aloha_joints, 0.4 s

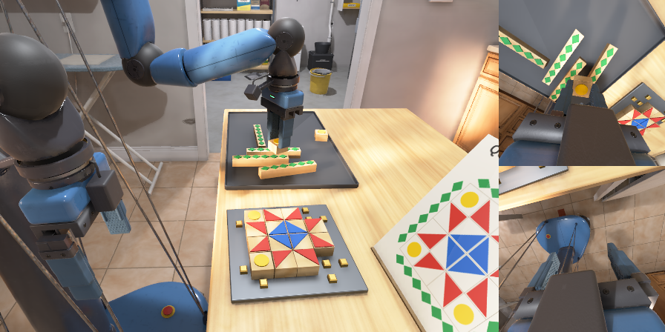R joints 10 -49 144 1 -89 -10, 171 -228 108, 10 0 -99, 0 -100 0, 94. L joints -12 2 107 0 -109 41, 433 145 89, 0 1 -100, 50 -87 -1, 34. Torso joints 802. Base. Camera 348 -501 406, 2 85 -52, 100 -2 1
[-0.203, 0.028, 1.871, -0.008, -1.900, 0.723, 0.36, 0.179, -0.858, 2.513, 0.019, -1.555, -0.179, 1.00, 0.802, 0.000, 0.000, 0.000]

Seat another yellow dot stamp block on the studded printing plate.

[-0.429, 0.159, 1.710, -0.004, -1.868, 0.827, 0.23, 0.180, -0.858, 2.513, 0.020, -1.555, -0.181, 1.00, 0.802, 0.000, 0.000, 0.000]
